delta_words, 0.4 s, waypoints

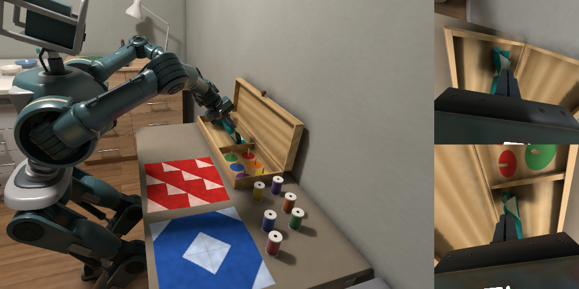R 85 458 933, 58 79 19, -75 61 -26, 2. L 24 457 1110, 59 79 18, 75 -62 24, 2. Base. Camera 1354, 3 51 86, 100 -5 0

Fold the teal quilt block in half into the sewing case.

R left 1 up 10 tipleft 1 close 2 L up 10 tipleft 1 close 2 B500500500
